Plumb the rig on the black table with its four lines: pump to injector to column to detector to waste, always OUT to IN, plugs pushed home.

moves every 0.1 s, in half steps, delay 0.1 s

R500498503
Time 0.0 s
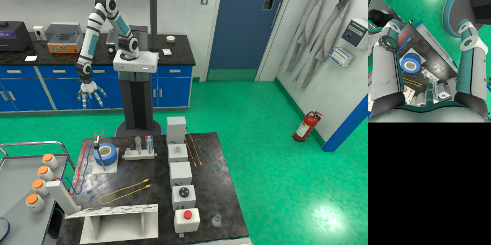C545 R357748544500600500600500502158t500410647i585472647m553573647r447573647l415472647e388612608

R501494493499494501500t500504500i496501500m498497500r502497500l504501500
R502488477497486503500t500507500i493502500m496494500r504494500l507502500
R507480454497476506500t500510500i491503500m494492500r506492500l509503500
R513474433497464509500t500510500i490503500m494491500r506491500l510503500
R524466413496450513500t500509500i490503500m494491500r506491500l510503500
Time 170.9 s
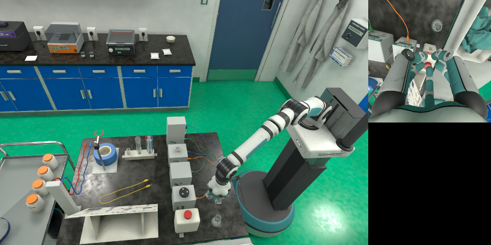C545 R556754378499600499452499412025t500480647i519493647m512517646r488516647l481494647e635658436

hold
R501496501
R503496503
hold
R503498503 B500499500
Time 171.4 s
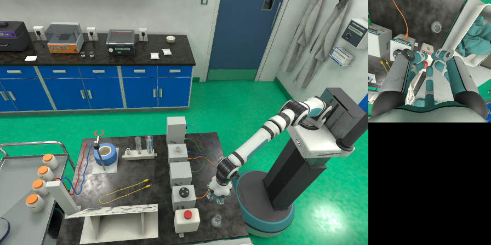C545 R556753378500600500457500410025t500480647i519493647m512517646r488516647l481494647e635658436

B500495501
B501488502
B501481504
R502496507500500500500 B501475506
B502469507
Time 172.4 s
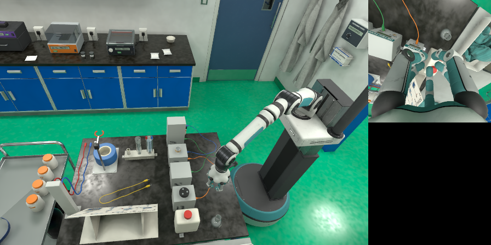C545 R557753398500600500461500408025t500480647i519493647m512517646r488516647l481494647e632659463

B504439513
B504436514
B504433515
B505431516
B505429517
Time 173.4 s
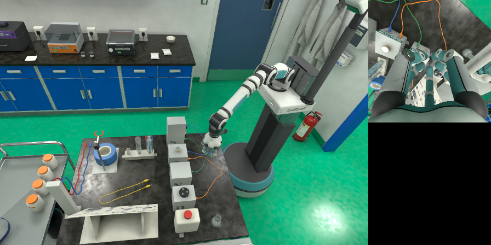C545 R553753453500600500472500404025t500480647i519493647m512517646r488516647l481494647e621659526

B504429516
B504431516
B504434515
B504437514
B504440513
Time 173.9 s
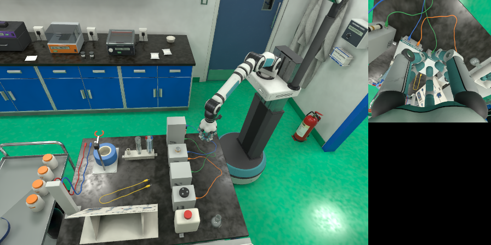C545 R550753478500600500477500403025t500480647i519493647m512517646r488516647l481494647e614659551

B503444513
B503448512
B503453510
B502459509
B502465508
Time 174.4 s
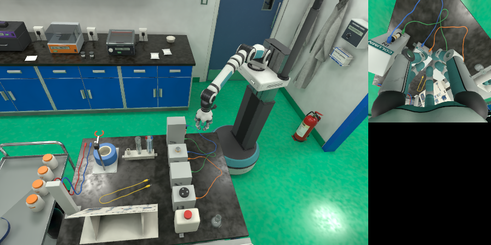C545 R545753501500600500482500402025t500480647i519493647m512517646r488516647l481494647e605659579

B502470507
B501476505
B501483504
B501489503
hold
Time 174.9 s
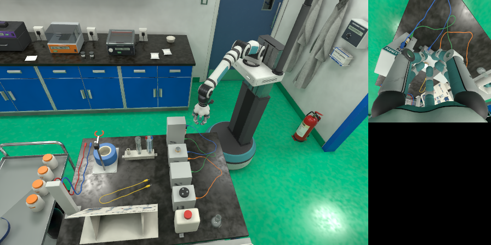C545 R542753510500600500484500401025t500480647i519493647m512517646r488516647l481494647e601659588

B501498501
B504498502
B508495504
B512493506
B516491508
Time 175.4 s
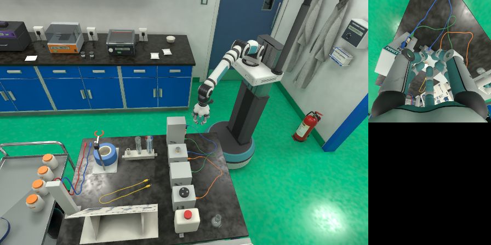C545 R541753510500600500485500401025t500480647i519493647m512517646r488516647l481494647e598659588

B519489510
B522487512
B525485513
B529483515
B532481517
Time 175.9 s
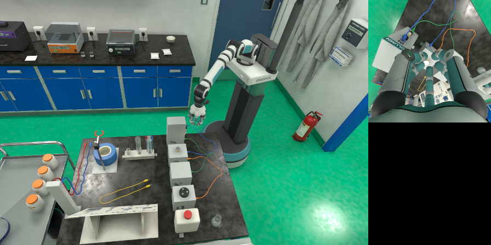C545 R534753507500600500489500401025t500480647i519493647m512517646r488516647l481494647e587659587

B534480518
B537478519
B540477521
B542476522
B544475523
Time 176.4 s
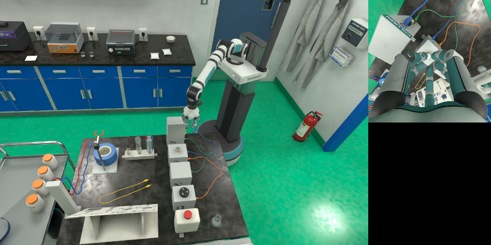C545 R523753501500600500497500400025t500480647i519493647m512517646r488516647l481494647e570659585

B547473524
B549472525
B550471526
B551471527
B552471527
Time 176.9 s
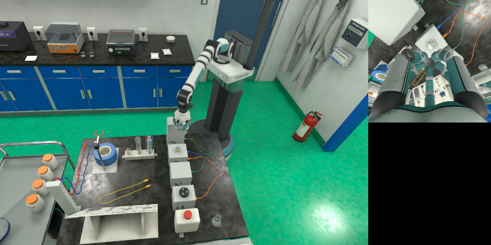C545 R509753491500600500506500400025t500480647i519493647m512517646r488516647l481494647e547659579

B553470527
B553469528
B554469528
B554469528
B554469528
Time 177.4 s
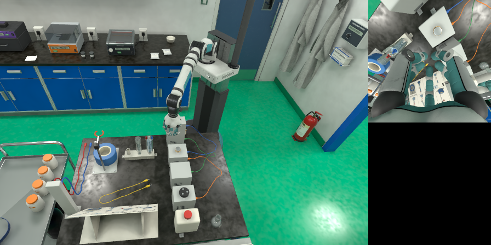C545 R494753480500600500516500401025t500480647i519493647m512517646r488516647l481494647e523659571

B554470528
B553470528
B552470527
B551471527
B550472526
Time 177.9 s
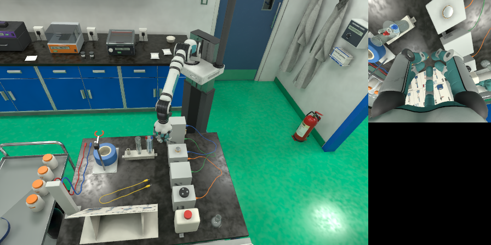C545 R481753466500600500526500404025t500480647i519493647m512517646r488516647l481494647e500659560

B548472525
B546473524
B544475523
B542476522
B540477521
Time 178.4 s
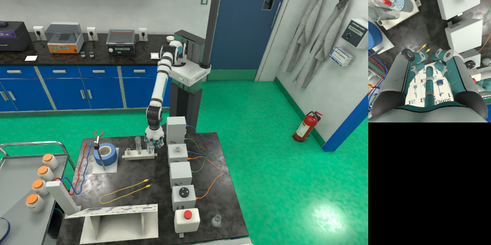C545 R471753454500600500535500406025t500480647i519493647m512517646r488516647l481494647e482659549

B537478520
B534480518
B531482516
B529484515
B526485513
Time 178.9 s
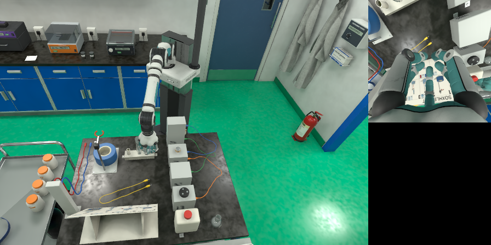C545 R464753444500600500542500409025t500480647i519493647m512517646r488516647l481494647e469659540

B522487511
B518489510
B515491508
B511493506
B508495504
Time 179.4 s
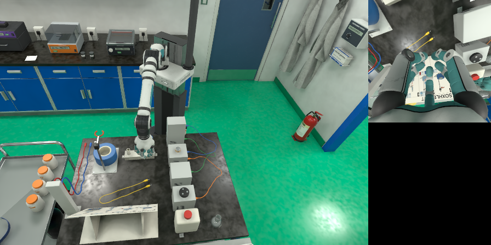C545 R460753438500600500545500411025t500480647i519493647m512517646r488516647l481494647e462659535

hold
hold
hold
hold
hold
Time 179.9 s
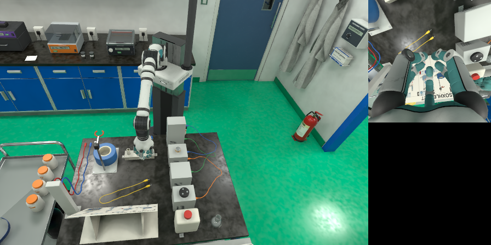C545 R460753437500600500545500411025t500480647i519493647m512517646r488516647l481494647e462659535

hold
hold
hold
hold
R499504504e500512497
R499516504e500526497
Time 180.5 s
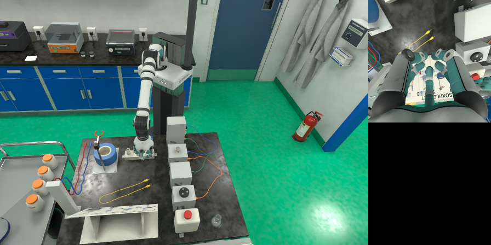C545 R460753437500600500545500411025t500480647i519493647m512517646r488516647l481494647e461659535

R499530504e500540497
R500542503e500550497
R500550503e501554496
R500550503e501554496
R499542504e500548497
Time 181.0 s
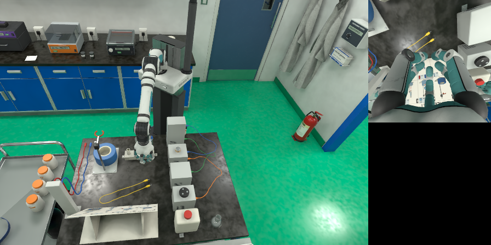C545 R460766437500600500545500411025t500480647i519493647m512517646r488516647l481494647e461671534

R499540504e500548497
R499538504e500548497
R500540503e500550497
R500540503e500550497
R500540503e500550497
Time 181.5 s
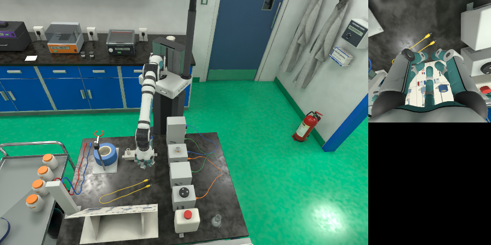C545 R460778437500600500545500411025t500480647i519493647m512517646r488516647l481494647e461682534

R500540503e500548497
R499534504e501544499
R499524504e500540500
hold
hold
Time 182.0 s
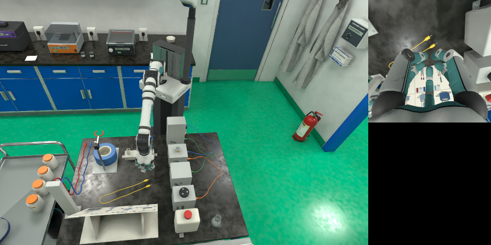C545 R460786437500600500545500411025t500480647i519493647m512517646r488516647l481494647e461691535

hold
hold
hold
hold
Rt500492503i512496504m505507503r495507503l488496504
Rt500470507i541487506m518524507r482524507l459487506
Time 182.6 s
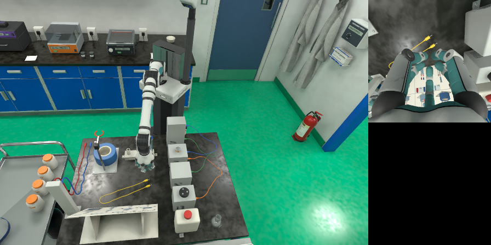C545 R460785437500600500545500411027t500478647i521493647m513517647r487517647l479493648e461691535

Rt500449505i573476495m531543505r470542505l427476495
Rt500447499i572477486m533545499r466547498l428476486
Rt500457493i559481476m526536493r474537493l441481476
Rr485521493
Ri515495489m507510496l484495488
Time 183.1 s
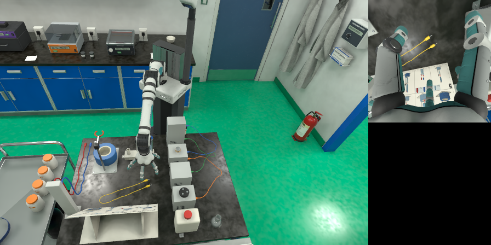C545 R460785437500600500545500411155t500413648i607465634m550569648r450569648l393466634e461691535

Ri506498495
Rt500502500m500500499r500500499
R499506504t500511500m497496500r502497500
R496516507t500513500m495493500r504494500
R495528509500502500500t500511499m494492500r506492500
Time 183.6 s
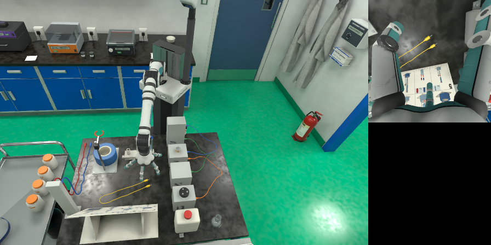C545 R459787437500600500545500411151t500420647i613463629m550568647r450569647l388464630e461692534

R495534509t500507500m494491500r506491500
R495540509500502500500t500505500m494491500r506491500
R497542509500502500500t500504500m494491500r506491500
R497546509t500504500m493491500r507491500
R497544506497502500500t500505500m493491500r507491500
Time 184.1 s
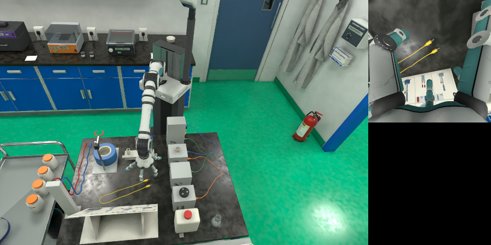C545 R458799439500600501544501410123t500429647i613463629m540555647r459556647l388464630e461696533

R496544504t500507500m493491500r507491500
R499544504t500508500m493491500r507491500
R500544503500500500500t500508500m493490500r507491500
R500544503t500508500m493490500r507490500
R499538504t500508500m493490499r507490500
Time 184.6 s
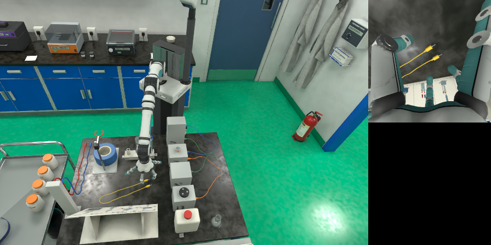C545 R458812439500600500543500410093t500440647i613463629m530542647r469543647l388464630e461703531

R499532504t500508500m493490495r507490496
R499522504t500509500m493490491r507490492
R500514503t500510499m493491488r507491488
Rt500511497m494492490r506491489
R500500503t500511493m494492494r506492493
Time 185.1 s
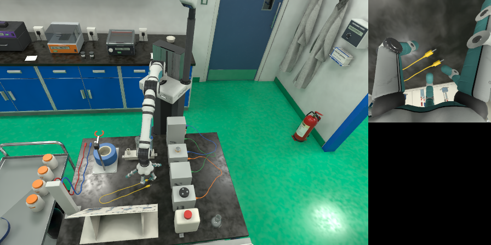C545 R458818439500600500543500410059t500454646i613463629m519527635r480527636l388464630e461707530

Rt500511491m494491498r506491497
Rt500510489m497495499r504494499
Rt500510492m497495500r503495500
Rt500510496m497496500r503496500
Rt500509499
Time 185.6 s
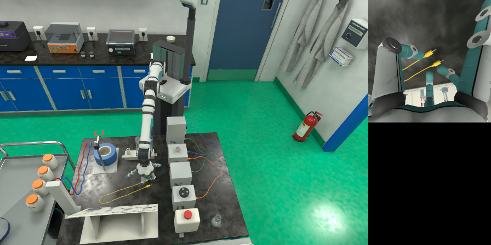C545 R458818439500600500543500410034t500471633i613463629m514518633r486518633l388464630e461707530

R499498504t500507500
Rt500505499
Rt500502499m499499499r501499499
Rt500504498i499501501m498497498r502497498l502500502
Rt500502500i500501500m500500499r501500500l500500499
R497504503t500502499m499499499r501498499l501500500
